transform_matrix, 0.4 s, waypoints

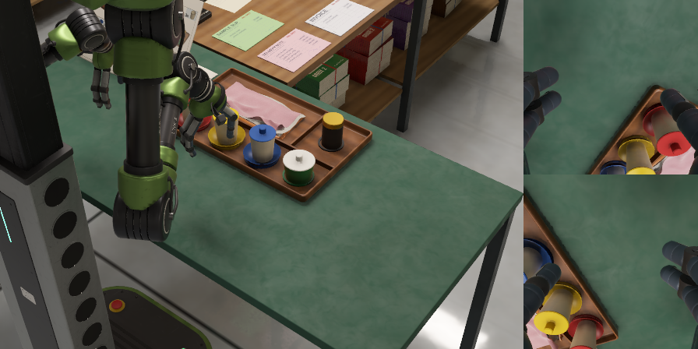R 291 -162 964, 0 0 -100, -94 35 0, 88, tips 0 -54 146, 12 52 147, -12 52 147. L 291 165 963, 0 0 -100, 93 37 0, 88, tips 0 53 146, 12 -52 147, -12 -52 147. Base. Camera -768 -1142 2168, 58 45 -67, 61 -79 -1
right matrix: -0.350 -0.937 -0.001 0.291 -0.937 0.350 -0.001 -0.162 0.002 0.001 -1.000 0.964; gripper: 0.088; thumb: 0.000 -0.054 0.146; index: 0.012 0.052 0.147; middle: -0.012 0.052 0.147
left matrix: -0.368 0.930 -0.002 0.291 0.930 0.368 -0.004 0.165 -0.003 -0.004 -1.000 0.963; gripper: 0.088; thumb: 0.000 0.053 0.146; index: 0.012 -0.052 0.147; middle: -0.012 -0.052 0.147
base: 0.000 0.000 0.000

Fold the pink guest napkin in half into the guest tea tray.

right matrix: -0.350 -0.937 -0.005 0.289 -0.937 0.350 -0.002 -0.163 0.003 0.004 -1.000 0.963; gripper: 0.090; index: 0.012 0.053 0.147; middle: -0.012 0.053 0.147
left matrix: -0.368 0.930 -0.005 0.290 0.930 0.368 -0.003 0.167 -0.001 -0.006 -1.000 0.962; gripper: 0.090; thumb: 0.000 0.054 0.146; index: 0.012 -0.053 0.147; middle: -0.012 -0.053 0.147
